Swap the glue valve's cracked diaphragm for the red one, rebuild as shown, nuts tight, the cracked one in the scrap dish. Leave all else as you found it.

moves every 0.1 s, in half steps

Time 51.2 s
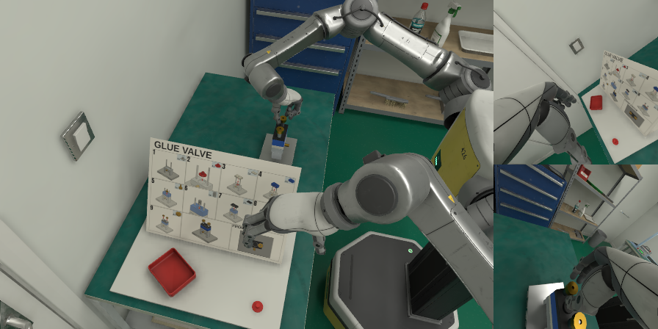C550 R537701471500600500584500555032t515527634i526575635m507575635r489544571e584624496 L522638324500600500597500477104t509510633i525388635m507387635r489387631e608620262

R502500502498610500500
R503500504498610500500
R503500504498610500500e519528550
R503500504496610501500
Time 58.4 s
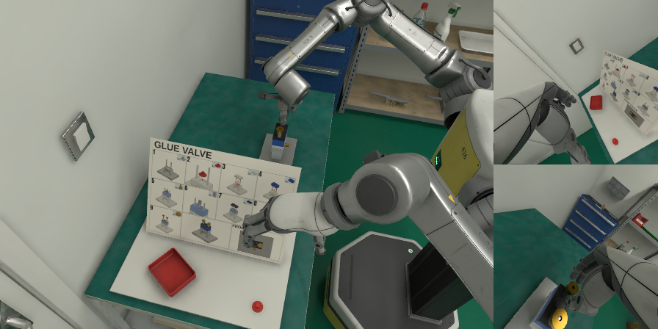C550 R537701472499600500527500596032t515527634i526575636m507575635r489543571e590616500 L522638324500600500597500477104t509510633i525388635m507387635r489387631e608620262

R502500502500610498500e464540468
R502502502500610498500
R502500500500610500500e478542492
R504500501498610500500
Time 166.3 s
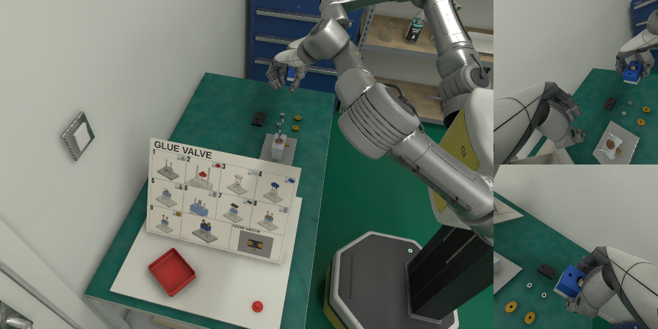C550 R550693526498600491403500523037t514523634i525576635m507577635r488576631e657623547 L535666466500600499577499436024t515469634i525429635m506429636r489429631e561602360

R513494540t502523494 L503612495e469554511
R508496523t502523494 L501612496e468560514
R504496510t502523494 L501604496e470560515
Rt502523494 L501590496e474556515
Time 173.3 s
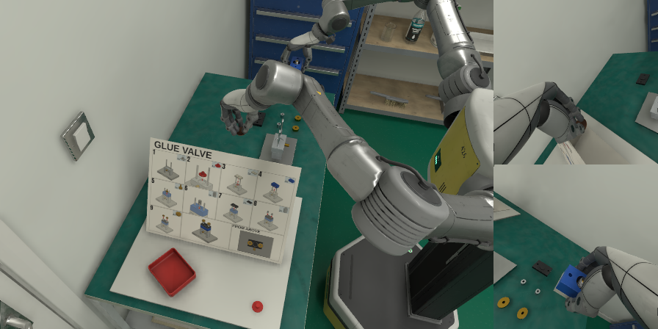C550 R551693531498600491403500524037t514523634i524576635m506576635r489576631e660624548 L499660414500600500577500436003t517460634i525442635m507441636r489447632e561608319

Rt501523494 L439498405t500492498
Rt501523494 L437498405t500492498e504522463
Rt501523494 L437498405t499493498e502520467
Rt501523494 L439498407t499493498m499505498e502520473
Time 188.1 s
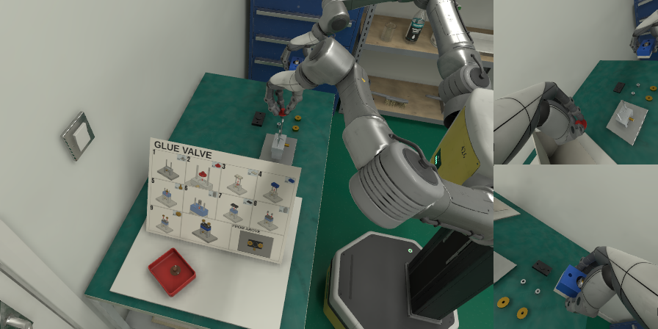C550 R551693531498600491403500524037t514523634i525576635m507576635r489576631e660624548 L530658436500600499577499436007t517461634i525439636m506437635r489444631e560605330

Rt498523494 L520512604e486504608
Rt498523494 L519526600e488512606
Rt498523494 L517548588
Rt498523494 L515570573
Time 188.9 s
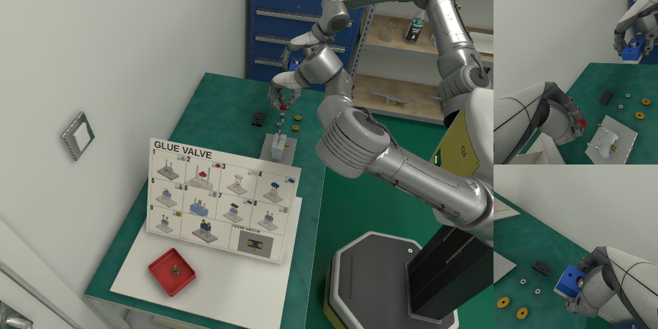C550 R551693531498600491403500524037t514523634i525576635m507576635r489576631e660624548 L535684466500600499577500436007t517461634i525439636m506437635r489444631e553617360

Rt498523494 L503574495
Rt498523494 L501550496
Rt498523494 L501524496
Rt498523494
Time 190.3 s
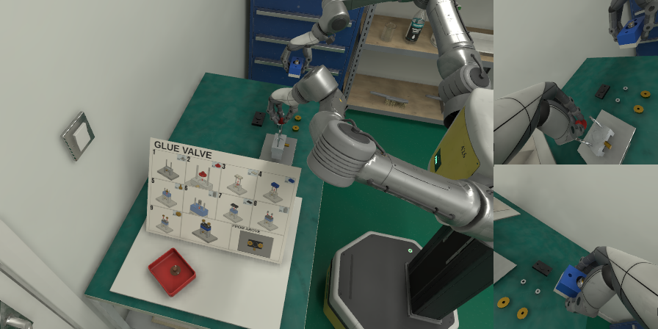C550 R551693531498600491403500524037t514523634i526576635m507576635r489576631e660624548 L535696465500600500577500436007t517461634i525439636m506437635r489444631e550624361

Rt498523494 L503500495
Rt498523494 L503508495
Rt498523494 L503518493
Rt498523494 L501536496
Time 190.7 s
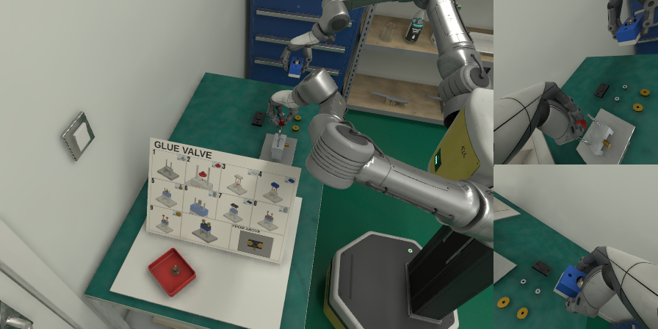C550 R551693531498600491403500524037t514523634i526576635m507576635r489576631e660624548 L535699465500600500577500436007t517461634i525439636m506437635r489444631e550625361

Rt498523494 L501550496e492532512
Rt498523494 L502562498
Rt498523494 L502562498
Rt498523494 L501558496
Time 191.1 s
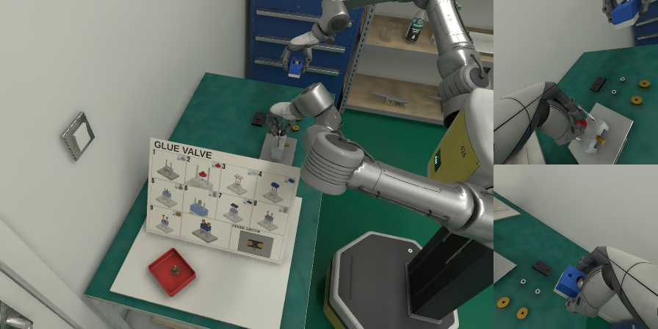C550 R551693531498600491403500524037t514523634i526576635m507576635r489576631e660624548 L535711465500600500577500436007t517461634i525439636m506437635r489444631e548633362

Rt498523494 L503548495
Rt498523494 L504534497
Rt498523494i498488497 L502520498
Rt498523494
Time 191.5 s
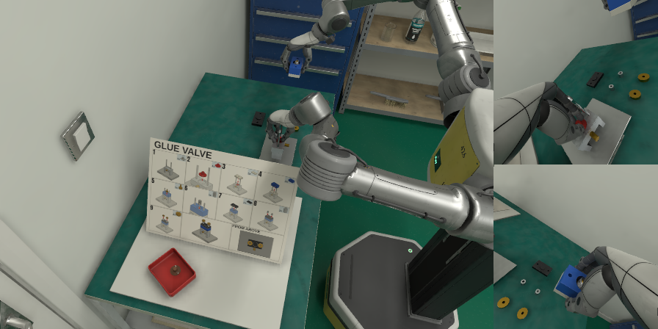C550 R551693531498600491403500524037t514523634i525576635m507576635r489576631e660624548 L535718465500600500577500436007t517461634i525439636m506437635r489444631e546639363

Rt498523494
Rt498523494
Rt498523494 L502498498
Rt498523494
Rt499523494
Rt499523494 L500498498
Rt499523494 L500500498
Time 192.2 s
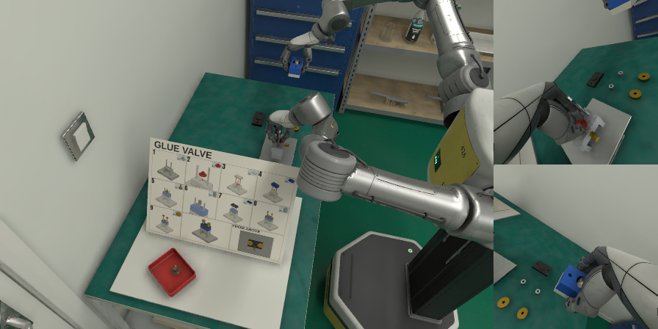C550 R551693531498600491403500524037t514523634i525576635m507576635r489576631e660624548 L535718465500600500577500436007t517461634i525439636m506437635r489444631e546640363

Rt499523494 L502504498
Rt499523494
Rt499523494 L502502498
Rt499523494 L502500498e501500504
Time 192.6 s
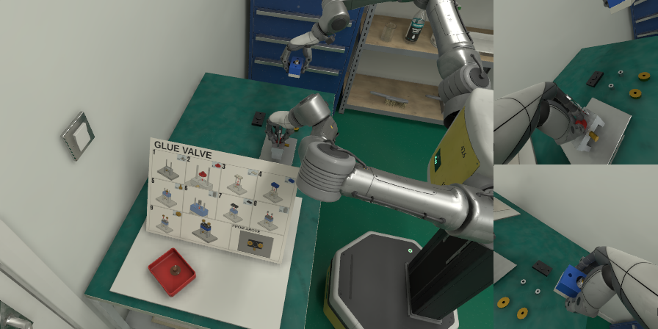C550 R551693531498600491403500524037t514523634i525576635m507576635r489576631e660624548 L535719465500600500577500436007t517461634i525439636m506437635r489444631e546640363

Rt499523494 L502502498e501500504
Rt499523494 Le501500506
Rt499523494 L501502496
Rt499523494
Rt499523494
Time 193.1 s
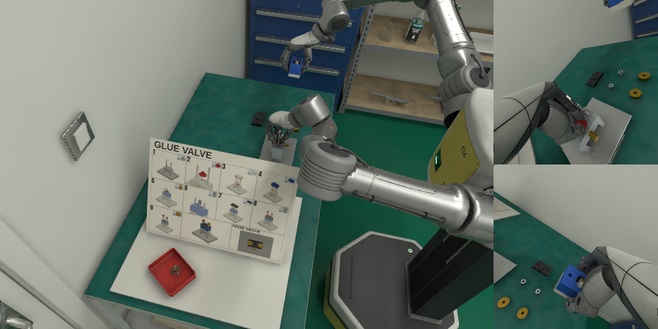C550 R551693531498600491403500524037t514523634i525576635m507576635r489576631e660624548 L535719465500600500577500436007t517461634i525439636m506437635r489444631e546640363

Rt499523494 L502498498
Rt499523494
Rt499523494
Rt499523494
Rt499523494
Rt499523494
Rt499523494 L504496497
Rt499523494 L503490495
Rt499523494 L501488496
Rt499523494
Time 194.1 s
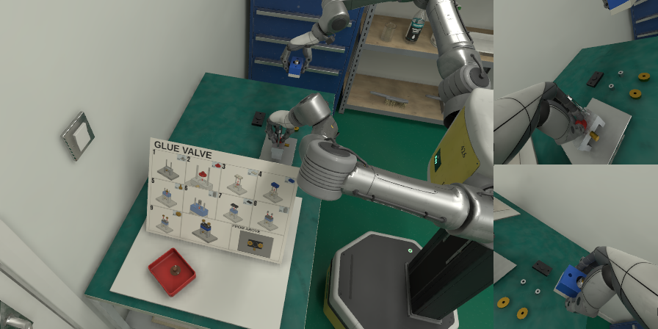C550 R551693531498600491403500524037t514523634i525576635m507576635r489576631e660624548 L535718465500600500577500436007t517461634i525439636m506437635r489444631e546639363

Rt499523494
Rt499523494 L502498498
Rt499523494
Rt499523494
Rt499523494 L502498500
Rt499523494 L502500500
Rt499523494 L502502498
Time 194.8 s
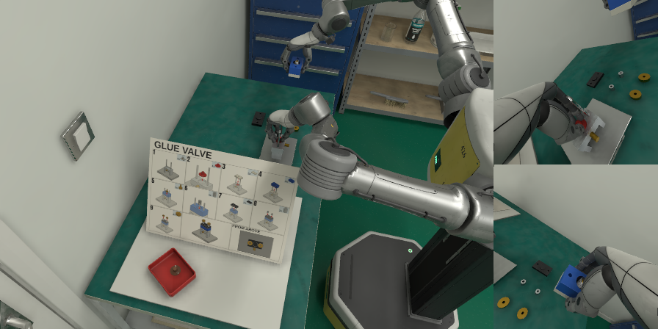C550 R551693531498600491403500524037t514523634i525576635m507576635r489576631e660624548 L535718465500600500577500436007t517461634i525439636m506437635r489444631e546639363

Rt499523494 L502504498
Rt499523494 L502504498
Rt499523494 L502502498
Rt499523494 L502500498
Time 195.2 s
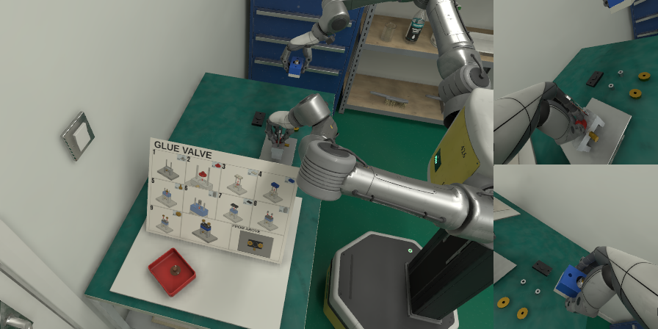C550 R551693531498600491403500524037t514523634i525576635m507576635r489576631e660624548 L535719465500600500577500436007t517461634i525439636m506437635r489444631e546640363

Rt499523494 L502500498
Rt499523494 L504502497
Rt499523494
Rt499523494 L502504498
Rt499523494 L502498498
Rt499523494
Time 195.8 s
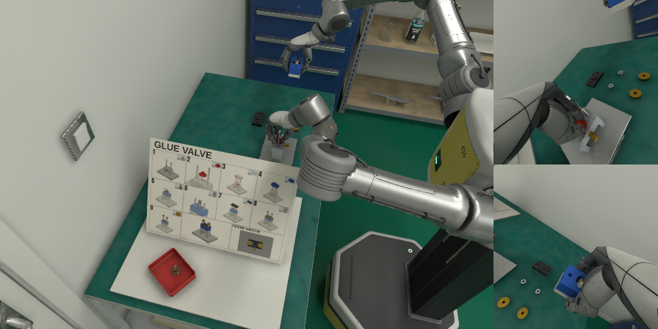C550 R551693531498600491403500524037t514523634i525576635m507576635r489576631e660624548 L535719465500600500577500436007t517461634i525439636m506437635r489444631e546640363

Rt499523494
Rt499523494
Rt499523495m500494499
Rt499523495
Rt499523494 L502496498
Rt499523494 L502492498
Rt500523494 L504490497
Rt500523494 L503492495
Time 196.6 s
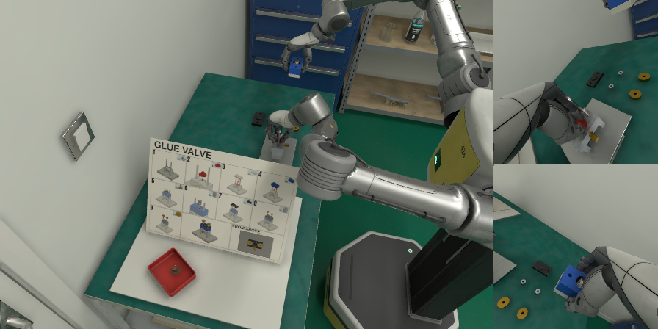C550 R551693531498600491403500524037t514523634i525576635m507576635r489576631e660624548 L535719465500600500577500436007t517461634i525439636m506437635r489444631e546639363

Rt500523494
Rt500523494
Rt500523494
Rt500523494 L500498498
Rt500523494
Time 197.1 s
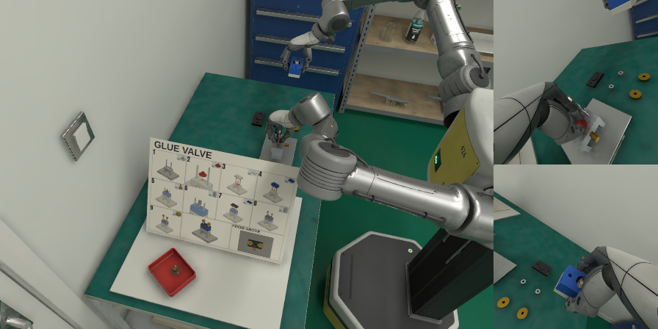C550 R551693531498600491403500524037t514523634i525576635m507576635r489576631e660624548 L535718465500600500577500436007t517461634i525439636m506437635r489444631e546639363

Rt500523494 L500500498
Rt500523494 L502502498
Rt500523494 L501504496
Rt500523494 L501504496
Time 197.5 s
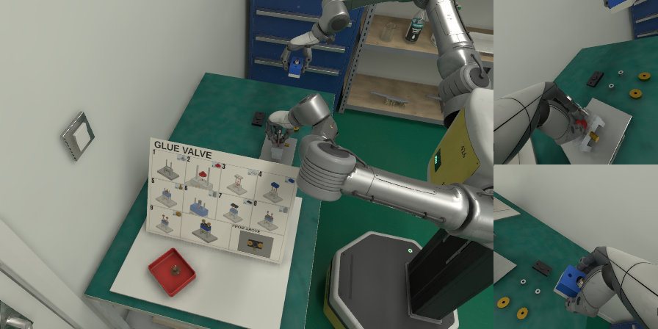C550 R551693531498600491403500524037t514523634i525576635m507576635r489576631e660624548 L535719465500600500577500436007t517461634i525439636m506437635r489444631e546640363

Rt500523494
Rt500523494 L502500498
Rt500523494 L502502498
Rt500523494
Rt500523494 L502504498
Rt500523494
Rt500523494 L502498498
Rt500523494
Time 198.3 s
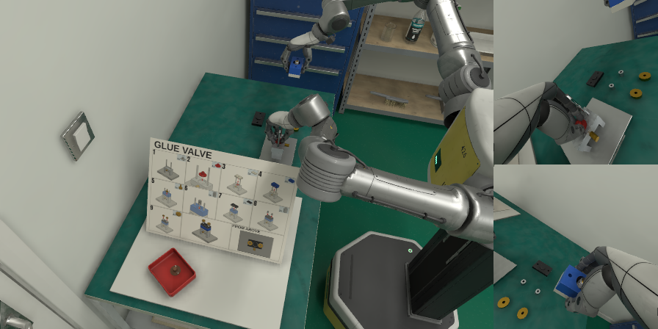C550 R551693531498600491403500524037t514523634i525576635m507576635r489576631e660624548 L534719465500600500577500436007t517461634i525440636m506437635r489444631e546640363

Rt500523494
Rt500523494
Rt500523494
Rt500523494
Rt500523494
Rt500523494 L504494497
Rt500523494 L504490497
Rt500523494
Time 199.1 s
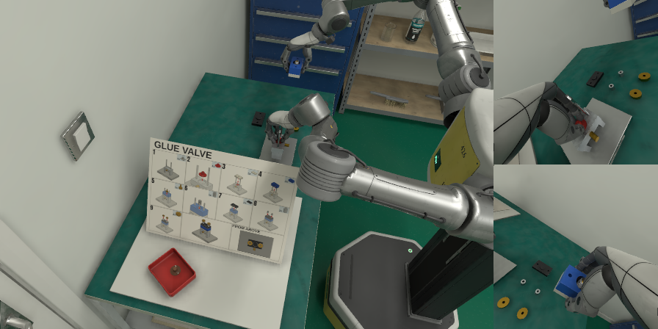C550 R551693531498600491403500524037t514523634i525576635m507576635r489576631e660624548 L535719465500600500577500436007t517461634i525439636m506437635r489444631e546640363

Rt500523494 L502494498
Rt500523494
Rt500523494
Rt500523494
Rt500523494
Rt501523494 L502498498
Rt501523494 L502500498
Rt501523494 L502502498
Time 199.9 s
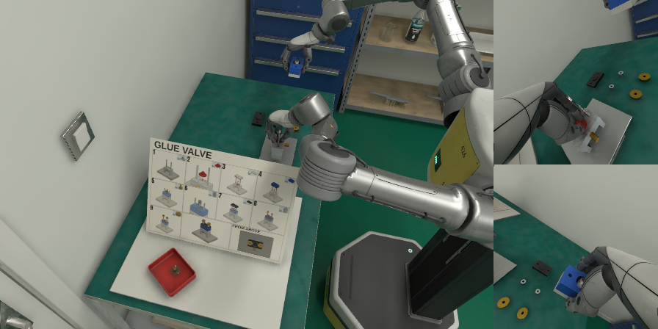C550 R551693531498600491403500524037t514523634i525576635m507576635r489576631e660624548 L535719465500600500577500436007t517461634i525439636m506437635r489444631e546640363

Rt501523494 L502504498
Rt501523494r499496499
Rt501523494 L502502498
Rt501523494 L502502498
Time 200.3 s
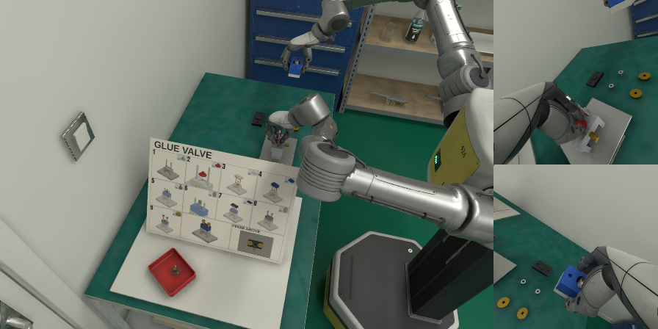C550 R551693531498600491403500524037t514523634i525576635m507576635r488576631e660624548 L535719465500600500577500436007t517462634i525440636m506437635r489444631e546640363

Rt501523494
Rt501523494 L502502498
Rt501523494
Rt501523494
Rt501523494
Rt501523494
Rt501523494m499494498
Rt501523494
Rt501523494
Rt501523494 L502500498
Rt501523494 L502496498
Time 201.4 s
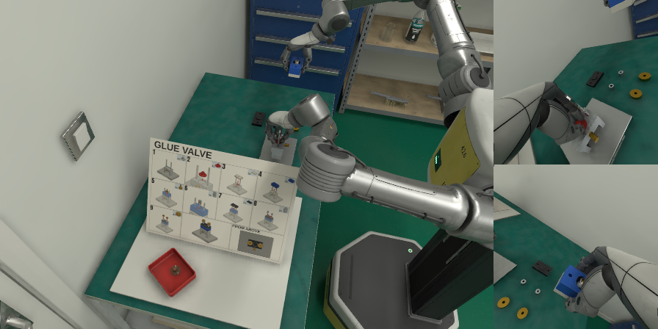C550 R551693531498600491403500524037t514523634i525576635m506576635r488576631e660624548 L534719465500600500577500436007t517462634i525440636m506437635r489444631e546641363

Rt500523494 L502494498
Rt500523494 L504490497
Rt500523494
Rt500523494r501496499
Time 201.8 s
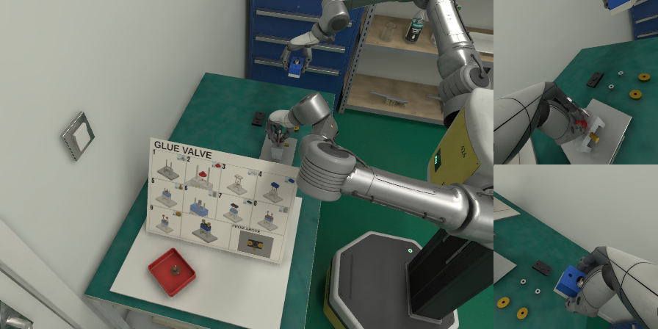C550 R551693531498600491403500524037t514523634i525576635m506576635r488576631e660624548 L535718465500600500577500436007t517461634i525439636m506437635r489444631e546640363

Rt500523494
Rt500523494
Rt500523494
Rt500523494
Rt500523494 L501498496
Rt500523494 L501500496
Rt500523494 L501502496
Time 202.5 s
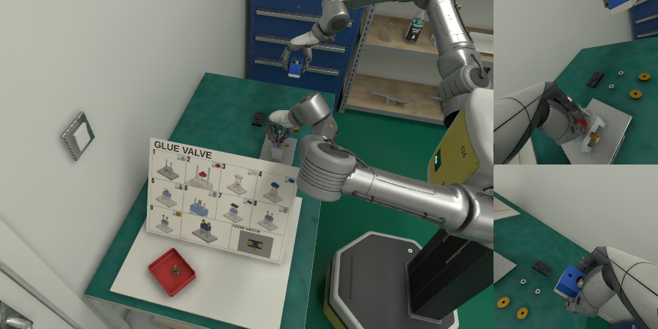C550 R551693531498600491403500524037t514523634i525576635m506576635r489576631e660624548 L535719465500600500577500436007t517461634i525439636m506437635r489444631e546640363

Rt500523494 L501502496
Rt500523494 L502502498
Rt500523494 L502502498
Rt500523494 L502502498
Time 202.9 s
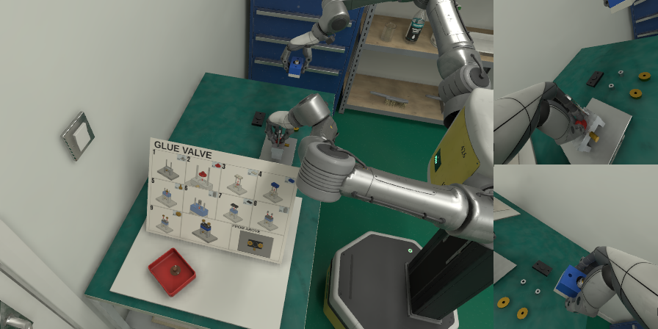C550 R551693531498600491403500524037t514523634i525576635m506576635r489576631e660624548 L535719465500600500577500436007t517461634i525439636m506437635r489444631e546641363

Rt500523494
Rt500523494 L501502496
Rt500523494
Rt500523494
Rt500523494 L502504498
Rt500523494
Rt500523494 L502498498
Rt500523494m501494498
Rt500523494
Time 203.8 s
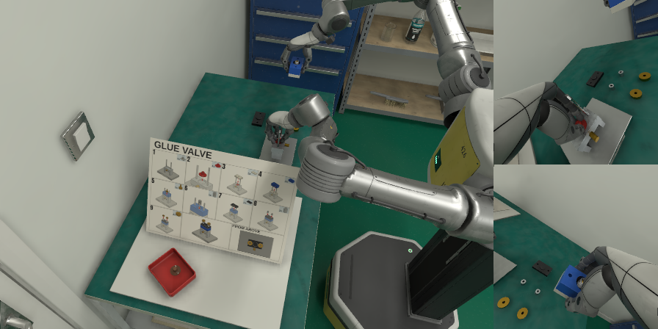C550 R551693531498600491403500524037t514523634i525576635m506576635r489576631e660624548 L534719465500600500577500436007t517462634i525440636m506437635r489444631e546641363

Rt500523494
Rt500523494
Rt500523494
Rt500523494
Rt500523494
Rt500523494
Rt500523494 L504498497
Rt500523494m499494498
Rt500523494 L502498500
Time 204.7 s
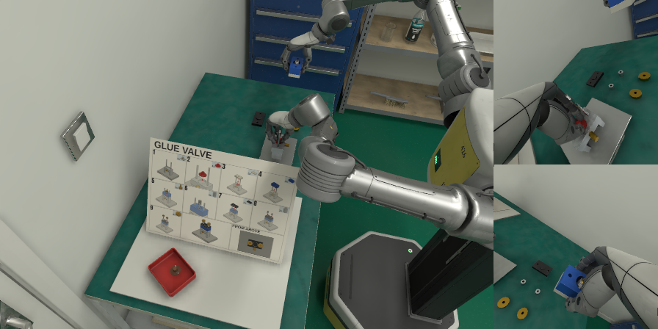C550 R551693531498600491403500524037t514523634i525576635m507576635r489576631e660624548 L535719465500600500577500436007t517462634i525440636m506437635r489444631e546641363

Rt500523494
Rt500523494 L502498498
Rt500523494
Rt500523494
Rt500523494
Rt500523494 Lt500493498
Rt500523494 Lt500496499i499504499m500499500r500497500
Rt500523494 Lt499502500i500496499m500496500r500490500
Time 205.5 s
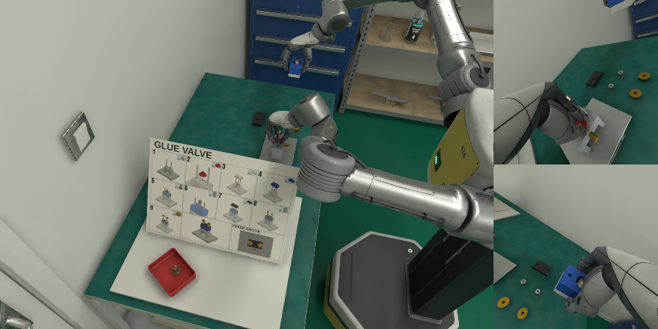C550 R551693531498600491403500524037t514523634i525576635m506576635r489576631e660624548 L535719465500600500577500436008t517462634i525439636m506436635r489442631e546641363

Rt500523494 Lt499507500i500491499m500493500r500486500
Rt500523494 Lt499508500i500490499r500488500
Rt500523494
Rt500523494 Li500497500r500498500
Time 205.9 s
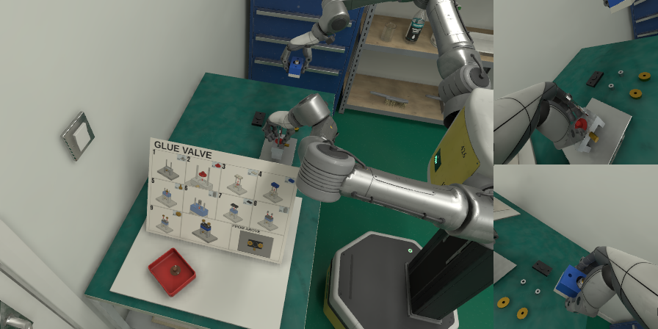C550 R551693531498600491403500524037t514523634i525576635m506576635r489576631e660624548 L535719465500600500577500436023t515469634i525429635m506430635r489429631e546641363

Rt500523494
Rt500523494
Rt500523494
Rt500523494
Rt500523494
Rt500523494
Rt500523494 Lm500499500r500499500
Rt500523494 L502488498
Rt500523494 L502474498
Rt500523494 L502456498
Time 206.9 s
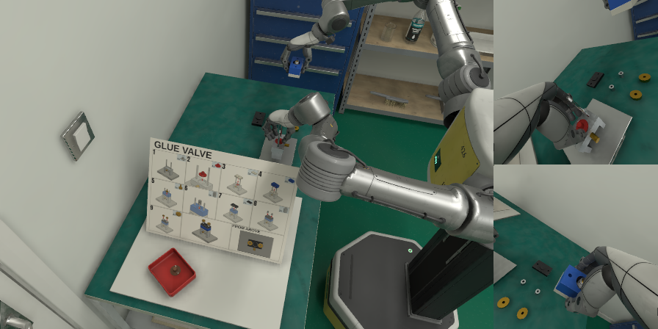C550 R551693531498600491403500524037t514523634i525576635m506576635r489576631e660624548 L535717465500600500577500436024t515469634i525429635m506429635r489428631e546639363

Rt500523494r499496499 L502440498
Rt500523494 L502432498
Rt500523494 L502432498e512454500
Rt500523494r500496499 L504432497e514452502
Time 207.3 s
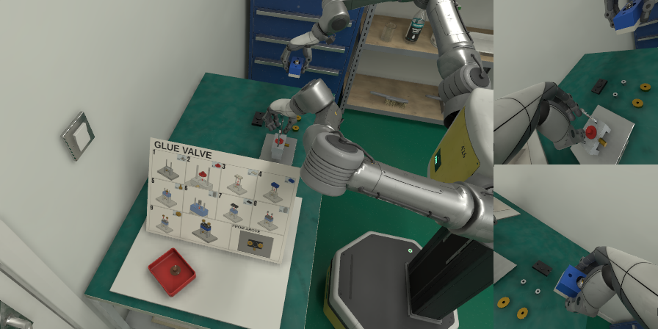C550 R551693531498600491403500524037t514523634i525576635m506576635r488576631e660624548 L535705465500600500577500436024t515470634i525429635m506429635r489428631e548631361

Rt500523494 L502430498
Rt500523494 L501432496
Rt500523494 L501432496
Rt500523494 L501432496
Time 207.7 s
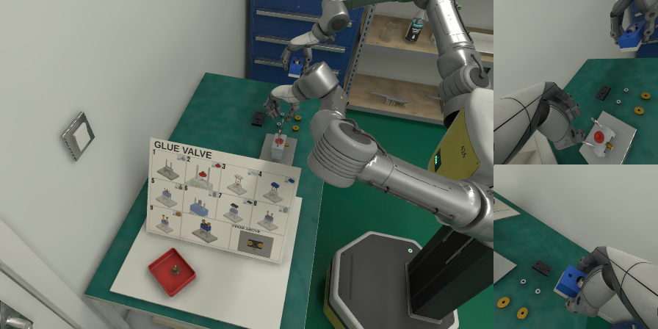C550 R551693531498600491403500524037t514523634i525576635m506576635r488576631e660624548 L535691465500600500577500436024t515470634i525429635m506429635r489428631e551622360

Rt500523494 L501430496
Rt500523494 L503428491e517458495
Rt500523494 L502426486500498500500
R500496490t500523494 L502426473
